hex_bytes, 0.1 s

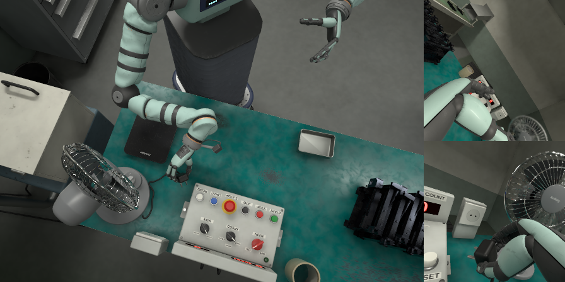R -111 955 141, -5 83 -56, -81 -36 -47, 30, tips 14 17 104, 18 59 105, 3 59 105. L 246 652 450, -92 -11 -38, -33 -30 90, 81, tips 13 10 103, 18 -89 104, 3 -89 105. Camera 1082, -1 96 26, 100 1 0

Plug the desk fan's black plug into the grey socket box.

84B89D86B7AB868935D0A800800800800800800800800800800800800800800800000800800800800800800800800800
